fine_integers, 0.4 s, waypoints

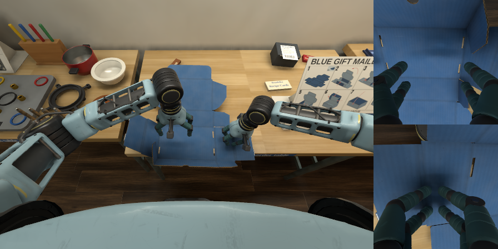R 389 -187 23, 1 17 -98, 3 98 17, 9, tips 19 -14 131, 19 11 131, -19 12 131, -19 -12 131. L 391 36 118, -1 -2 -100, 4 100 -2, 87, tips 18 52 131, 19 -52 131, -19 -51 131, -19 51 131. Base. Head 0 60. Camera 120 -4 631, 49 0 -87, -1 -100 0
38909,-18667,2275,548,31231,2749,893,1898,-1391,13136,1857,1122,13096,-1857,1197,13123,-1857,-1246,13106,39052,3648,11778,-584,-31337,344,8684,1823,5151,13096,1857,-5153,13106,-1857,-5129,13107,-1857,5136,13100,0,0,0,-83,10552

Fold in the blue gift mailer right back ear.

38909,-18650,2256,554,31247,2698,0,1896,-632,12892,1857,241,12696,-1857,188,12732,-1857,-273,12709,38986,3780,11487,-572,-31378,420,8730,1827,5173,13093,1857,-5187,13101,-1857,-5113,13098,-1857,5134,13149,-88,-6,-4,-85,10552
